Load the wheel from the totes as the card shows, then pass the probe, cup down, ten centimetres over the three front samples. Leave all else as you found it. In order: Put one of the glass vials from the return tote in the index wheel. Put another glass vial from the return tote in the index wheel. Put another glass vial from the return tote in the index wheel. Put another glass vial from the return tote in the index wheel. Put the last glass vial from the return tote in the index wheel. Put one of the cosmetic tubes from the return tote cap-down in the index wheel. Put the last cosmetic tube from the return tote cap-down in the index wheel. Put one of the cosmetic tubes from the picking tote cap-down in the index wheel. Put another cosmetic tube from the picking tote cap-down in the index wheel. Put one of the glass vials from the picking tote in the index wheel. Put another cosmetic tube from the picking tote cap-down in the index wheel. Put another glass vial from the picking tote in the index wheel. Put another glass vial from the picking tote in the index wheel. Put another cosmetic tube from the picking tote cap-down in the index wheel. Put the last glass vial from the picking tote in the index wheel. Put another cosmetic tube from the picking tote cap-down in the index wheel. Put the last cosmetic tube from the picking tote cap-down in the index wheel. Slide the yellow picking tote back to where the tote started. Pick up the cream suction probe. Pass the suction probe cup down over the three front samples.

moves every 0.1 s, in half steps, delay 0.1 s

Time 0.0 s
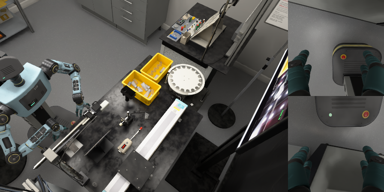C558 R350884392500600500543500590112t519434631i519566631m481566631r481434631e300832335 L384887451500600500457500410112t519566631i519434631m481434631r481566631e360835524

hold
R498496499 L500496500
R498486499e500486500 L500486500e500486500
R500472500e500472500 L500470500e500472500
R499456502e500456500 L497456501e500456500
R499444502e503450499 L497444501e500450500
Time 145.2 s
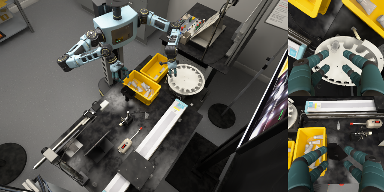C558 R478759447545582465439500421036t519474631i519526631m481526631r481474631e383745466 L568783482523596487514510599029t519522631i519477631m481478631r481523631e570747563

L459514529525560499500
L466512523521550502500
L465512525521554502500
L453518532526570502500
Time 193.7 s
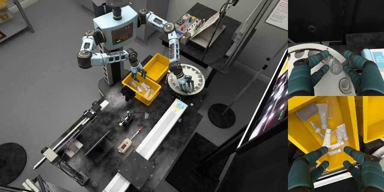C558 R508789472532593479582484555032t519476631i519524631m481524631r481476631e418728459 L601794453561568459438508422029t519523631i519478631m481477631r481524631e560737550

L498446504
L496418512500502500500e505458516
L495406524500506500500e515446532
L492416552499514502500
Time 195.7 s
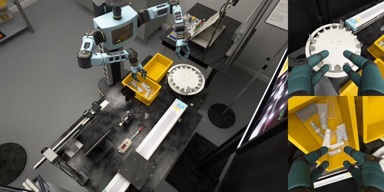C558 R508789472532593479582484555032t519476631i519524631m481524631r481476631e418728459 L590769512521571432404500470030t519523631i519477631m481477631r481524631e573738626

B490522500
B485533499
B485534500
B489526500
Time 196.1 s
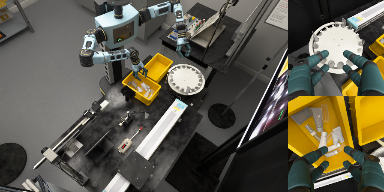C558 R512789481532593480582484555032t519476631i519524631m481524631r481476631e424727470 L594769521521571433404500470030t519523631i519477631m481477631r481524631e579738637

R497502496
hold
hold
hold
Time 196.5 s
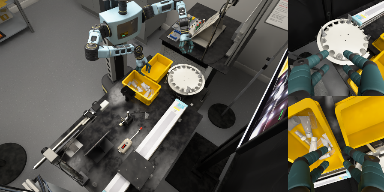C558 R516789486531593479582485555032t519476631i519524631m481524631r481476631e426728473 L598769526521571432404500470030t519523631i519477631m481477631r481524631e581737638

hold
hold
hold
hold
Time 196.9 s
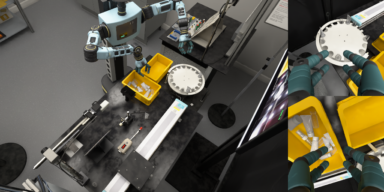C558 R515789486531593479582485555032t519476631i519524631m481524631r481476631e426728473 L597769526521571432404500470030t519523631i519477631m481477631r481524631e581738639

hold
hold
hold
hold
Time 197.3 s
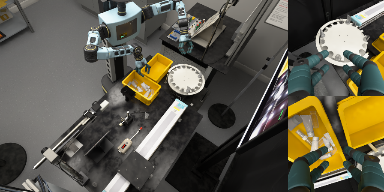C558 R515789486532593479582484555032t519476631i519524631m481524631r481476631e426728473 L597769525521571433404500470030t519523631i519477631m481477631r481524631e581738639

R481506488t500501500i500498500m500498500r500502500
R460514473t500504499i500493498m500493498r500507498
R439528456t500502500i500497500m500497500r500503500
R429540449t500505499i500493498m500493498r500507498
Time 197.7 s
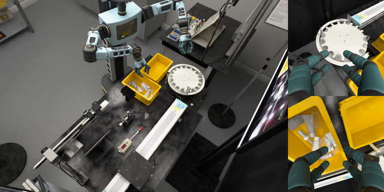C558 R513790484532593479582484555030t519477631i519522631m481522631r481478631e423729473 L597769526521571432404500470030t519523631i519477631m481477631r481524631e581738639

R438556458t500499501i500502501m500502501r500498501
R454570470
R476572486e489524499
R489572495t500499500
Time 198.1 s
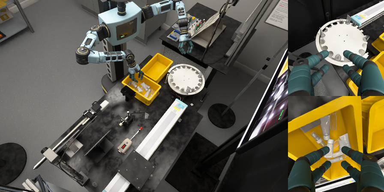C558 R502801476532593480582484555027t519478631i519521631m481521631r481479631e411736473 L597769526521571432404500470030t519523631i519477631m481477631r481524631e581738639

R496566500
R497564501
R497560501
R497554501
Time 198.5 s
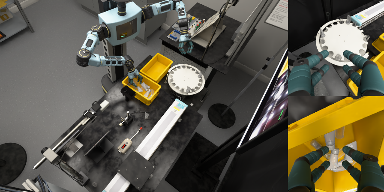C558 R501811476531593479582484555028t519477631i519522631m481522631r481478631e412739472 L597769526521571432404500470030t519523631i519477631m481477631r481524631e581738639

R499534502
R499516502
hold
Rt500505500i500495500m500495500r500505500
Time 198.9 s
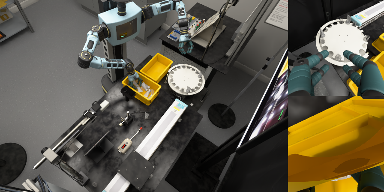C558 R501818475531593479582485555028t519478631i519522631m481522631r481478631e414742472 L597769525521571432404500470030t519523631i519477631m481477631r481524631e581738639

hold
Ri500495500r500505500
Rt500501499i500497499m500498499r500503499
Rt500504498i500492497m500494497r500506497
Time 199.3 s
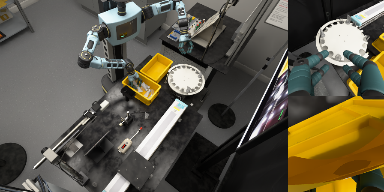C558 R501818475531593479582485555022t518481631i519519631m481518631r481482631e414742472 L597769526521571432404500470030t519523631i519477631m481477631r481524631e581738639

Rt500506498i500490496m500492497r500508497
Rt500504499i500494498m500496499r500504499
Rt500502500i500496499m500500501r500500501
Rt500503500
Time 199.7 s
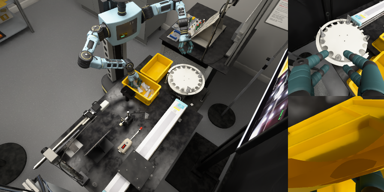C558 R501819476531593479582484555020t518481630i519518631m481513629r481488629e414742472 L597769526521571432404500470030t519523631i519477631m481477631r481524631e581738639

R497500501i500494498
Ri500495499
Rt500502499i500496499
R497498501
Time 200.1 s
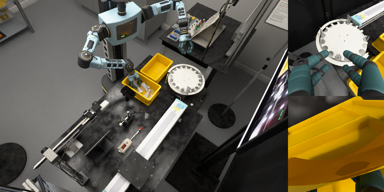C558 R501818476532593479582485555021t518482631i519518631m481514630r481487630e413742472 L597769526521571432404500470030t519523631i519477631m481477631r481524631e581738639

R499480502t500503499i500494498m500499499r500501499
R499456502t500502500i500495499m500500499r500500499
R499428502
R500412500e484464505
